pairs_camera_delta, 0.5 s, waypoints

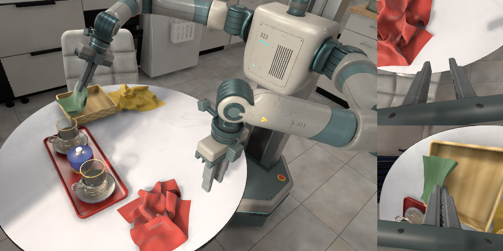R -409 -142 987, -48 83 30, 63 8 77, 2. L 63 147 677, -11 76 64, 72 -39 57, 36. Camera 1409, 11 -76 -64

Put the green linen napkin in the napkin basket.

R: position x=+31 y=+11 z=+44 rotation rx=-2.4 ry=-2.2 rz=+2.2 grip=-2
